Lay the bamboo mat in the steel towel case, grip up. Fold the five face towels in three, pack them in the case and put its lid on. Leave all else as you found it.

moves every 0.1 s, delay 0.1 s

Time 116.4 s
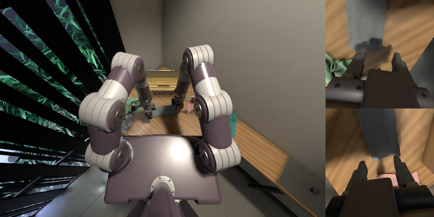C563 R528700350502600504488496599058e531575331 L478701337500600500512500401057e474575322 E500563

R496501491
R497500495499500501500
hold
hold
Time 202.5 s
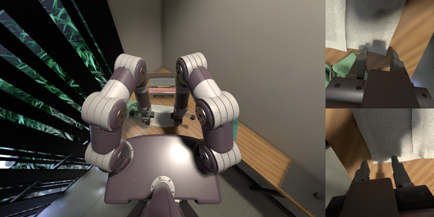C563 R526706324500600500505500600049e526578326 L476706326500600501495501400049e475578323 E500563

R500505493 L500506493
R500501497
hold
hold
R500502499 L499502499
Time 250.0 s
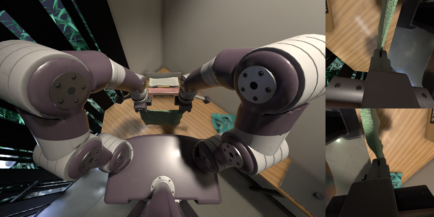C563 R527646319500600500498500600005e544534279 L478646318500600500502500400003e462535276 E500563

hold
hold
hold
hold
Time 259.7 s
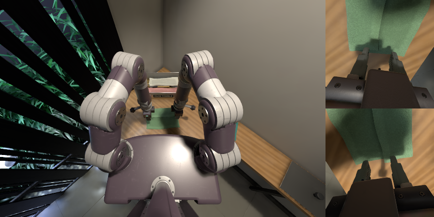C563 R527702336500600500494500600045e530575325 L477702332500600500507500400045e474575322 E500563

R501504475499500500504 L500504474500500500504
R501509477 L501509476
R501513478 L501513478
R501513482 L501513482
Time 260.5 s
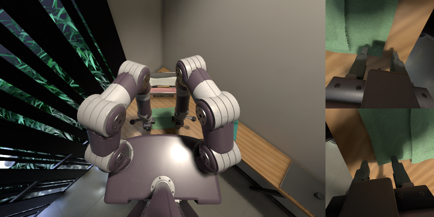C563 R528707320500600499494501600049e526580325 L478707317500600500507500400049e478580318 E500563

Re520502445
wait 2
R500502499 L500502499
R500505499 L500505499
R499508499 L500509499
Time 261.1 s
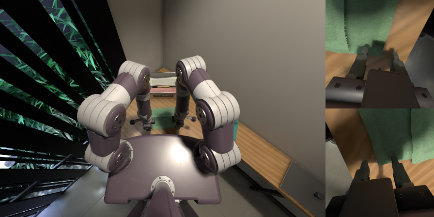C563 R528708320500600499494501600049e526581326 L478708317500600500507500400049e479580318 E500563

R499511498 L500511499
R499512498 L499512499
R500511498 L499511499
R500509498 L499509499
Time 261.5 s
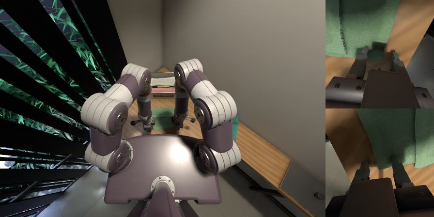C563 R527712320500600499494501600049e525585327 L478712316500600500507500400049e479585320 E500563

R499507499 L500507499
hold
R500502499
R500502499 L500502499
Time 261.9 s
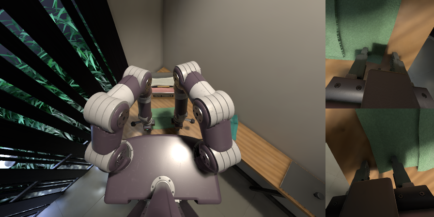C563 R527715320500600500494500600049e524588328 L477715317500600501507501400049e479588321 E500563

hold
R500502499500500500475 L500502499499500500475
R500501499
R500501498499500500460 L500501498499501500460
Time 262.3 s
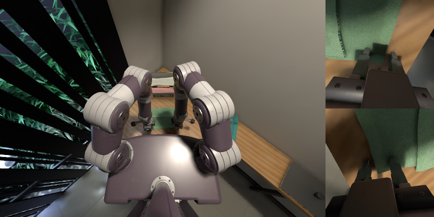C563 R527715321500600501494499600027e524588328 L478715317500600501507501400027e479588321 E500563

R500500497 L499500497499501500490
L499500497499500500495
L500500498
hold
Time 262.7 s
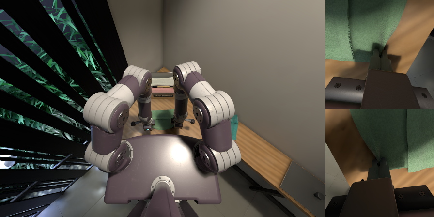C563 R527715320500600501494499600005e524588327 L477715317500600501507501400004e479587320 E500563

hold
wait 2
R500496500 L500496500
R500491502 L500491502
R500486506 L499486506
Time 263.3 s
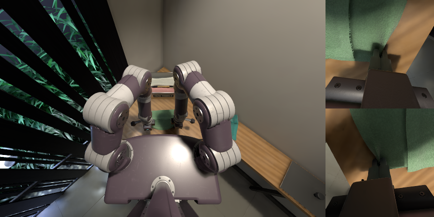C563 R527714320500600500494500600005e524587327 L477714317500600500507500400004e479587320 E500563

R500483509 L499483509
R500483511 L499483511
R499485514 L499485512
R499487516 L499488515
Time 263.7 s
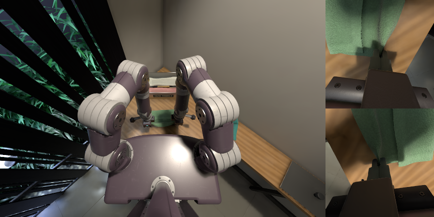C563 R527707325500600500494500600005e526581326 L477707321500600500507500400004e477581319 E500563

R499489518 L500489518e495491506
R499492519e502495502 L500492519e497494510
R499495520e503498504 L499495520e495498507
R499499521e504502503 L498499520e494503502
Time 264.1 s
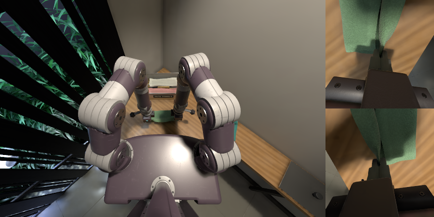C563 R526705332500600500494500600005e528578326 L477705329500600500507500400004e475578321 E500563

R499500521 L499500520
R499502519500499500500 L499503519
R499504519 L499504519
R500509517 L499508516
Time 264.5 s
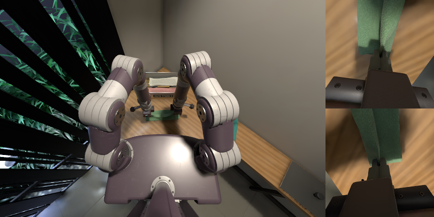C563 R526704341500600500493500600005e530578328 L476705337500600500507500400004e473578323 E500563

R500511515501500500500 L500511514
R499511510 L500512510
R499509506 L499510506
R500505503 L499505502
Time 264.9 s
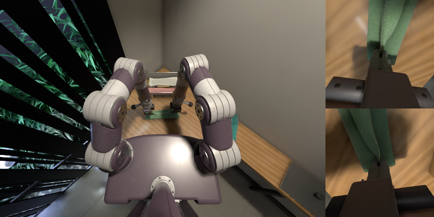C563 R525709346500600500494500600005e530583331 L476709342500600500507500400004e472583326 E500563

hold
R500500499
hold
R500499499500500500522 L500500499500500500522
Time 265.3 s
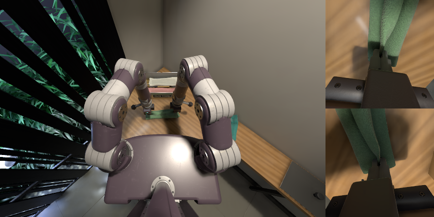C563 R525710347500600500494500600005e530585332 L475710343500600500507500400004e472585327 E500563

hold
R500499499
hold
hold
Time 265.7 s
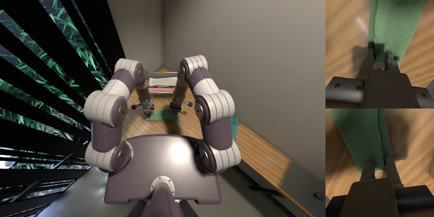C563 R525710347500600500494500600027e530585331 L475711343500600500507500400026e472585327 E500563

hold
R500494501 L500493501
R500488502500500500503 L500487502500500500503
R500482502 L500482502
R500481499500500500509 L500481500500500500511
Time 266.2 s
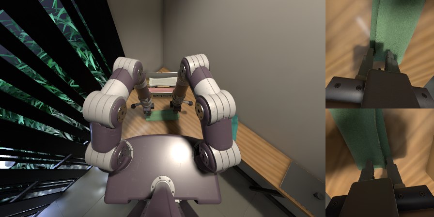C563 R525707348500600500494500600030e530583331 L475707344500600500507500400029e471583326 E500563

R500483495502500500500 L500483495502500500500
R499487488504500501507 L501487488504500499507
R499492482505500502500 L501492482506500498500
R499496478506500502503e499494488 L501497479506500498503e500495495
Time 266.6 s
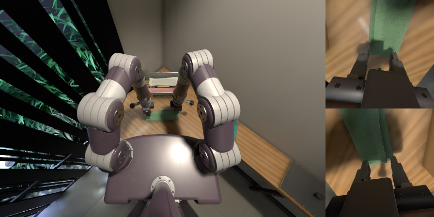C563 R525701345499600504494496600046e531576328 L476701341501600504507504400045e471576322 E500563

R499502479506500502500e499498493 L501502479506500498500e503500491
R499507481505500502500 L502507481505500498500
R499509485504500501500 L502509485504500499500
R499508489503500501500 L501508489503500499500
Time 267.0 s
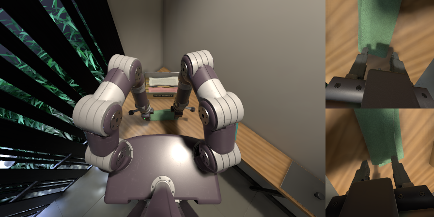C563 R525702337496599512494488599049e530575325 L476702333503599512507512401048e472575319 E500563

R500505494 L500505494
hold
R500500499
hold
R500500499500500500503 L500500499500500500503
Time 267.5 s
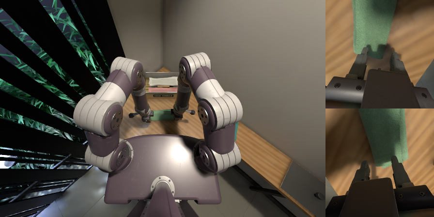C563 R525704335495599514494486599049e529577325 L476704331504599514507514401048e473577319 E500563

R500504499 L501504499
R500508499 L502508499
R501512499 L502512499
R501514499 L502514500
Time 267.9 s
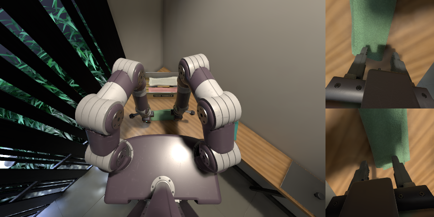C563 R525706335495599514494486599052e528579326 L477706331504599514507514401051e474579320 E500563

R501514498 L501514499
R500512499 L500512499
R500510499 L500510499
R500508499 L500508499
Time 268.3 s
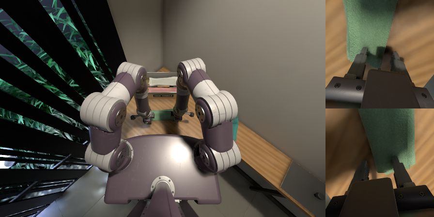C563 R525712335495599513494486599052e528585328 L477712331504599514507514401051e475585322 E500563

R500505499 L500505499
R500503499 L500503499
hold
hold
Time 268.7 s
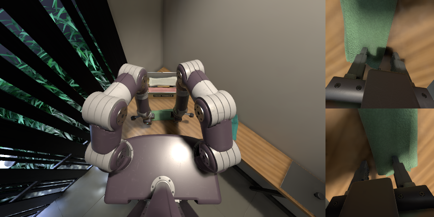C563 R525714335495599514494486599052e527587329 L477714332504599515507514401051e475587323 E500563

hold
hold
R500501499500500500474 L500501499500500500474
R500500499500500500460 L500500499500500500460
R500499499500500500465 L500500499500500499460
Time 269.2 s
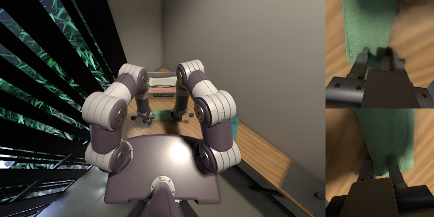C563 R525714336495599514494485599021e527587329 L477714332504599515507515401031e475587323 E500563

L499500497499500500491
L499501498499500500494
L500501498499500500494
L499501498499500500494
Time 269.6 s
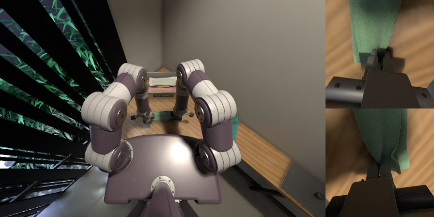C563 R525713336495599515494485599008e527586328 L477713332504599515507514401012e475587323 E500563

hold
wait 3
R500498498 L500498498
R500494498 L500494499
R500489499499500500500 L499489500
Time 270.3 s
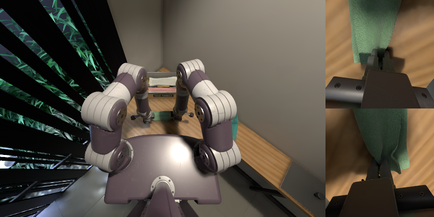C563 R525713336495599514494485599008e527586328 L477713332504599514507514401012e475586322 E500563

R500483501 L499484501
R500480503 L500480502
R500479504 L500479503
R500479505 L500478506
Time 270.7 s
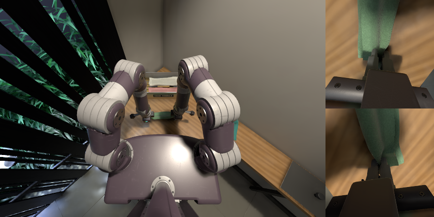C563 R525707336495599514494486599008e528580326 L477707332504599514507514401011e474580320 E500563

R500478506 L500478507500501501500
R501477509500501500500e504479496 L500477510
R502476511500502500500 L501476513500501500500
R502475515501502500500 L502475518501502500500
